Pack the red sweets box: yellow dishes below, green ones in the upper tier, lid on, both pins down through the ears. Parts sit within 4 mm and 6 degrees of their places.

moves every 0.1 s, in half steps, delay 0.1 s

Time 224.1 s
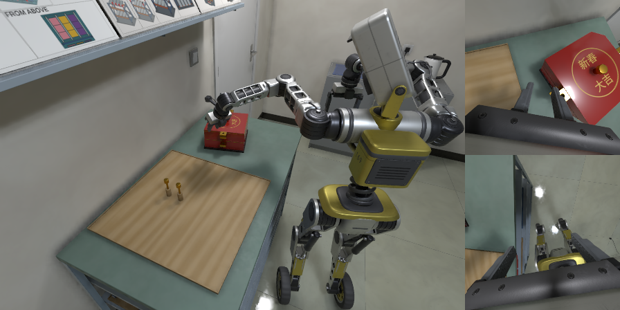C539 R622631492500600500600500493110e692588501 L476662500471587540581500558036e555608511

L454502393489500492500
L456502392490502494500
L457502394490502494500
L455502395489500492500
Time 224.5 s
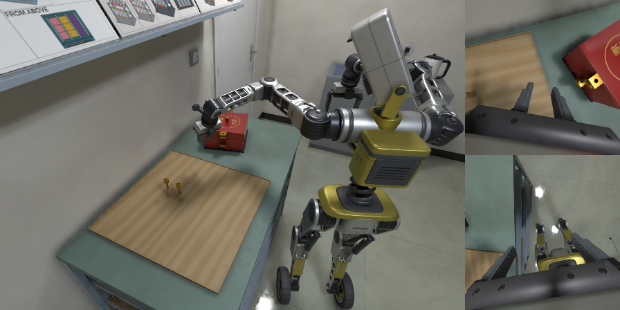C539 R622631492500600500600500493110e692588501 L466662477476591533582500557036e536609502

L455502395489500492500
L456502392489500492500
L456500392490500494500
L456504392490500494500
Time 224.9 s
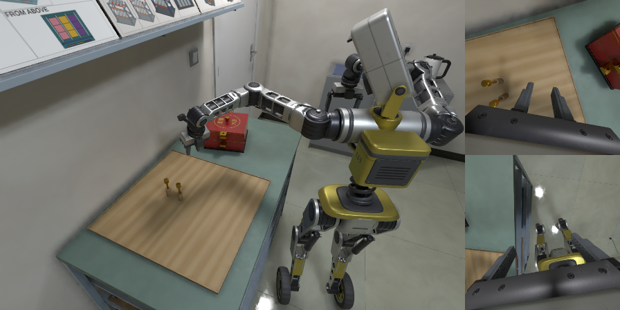C539 R622631492500600500600500493110e692588501 L457663454482595526582500557036e519610489

L458512396489500492500
L459524402490500494500
L463532413491500496500
L473532437492500498500
